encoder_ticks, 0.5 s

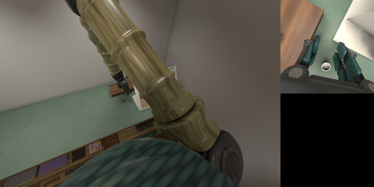R joints 129 -12 -10 109 -4 -22 96, 702 -287 79, 0 -28 -96, -100 -2 0, 44. Torso joints 658. Base. Head -33 48. Camera 117 -42 726, 56 -37 -74, -55 -83 0
3519,1916,1939,3285,1998,1801,3140,44,658,0,0,2048,1667,2590

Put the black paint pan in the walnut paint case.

3517,1870,1941,3390,2016,1898,3152,44,658,0,0,2048,1668,2590
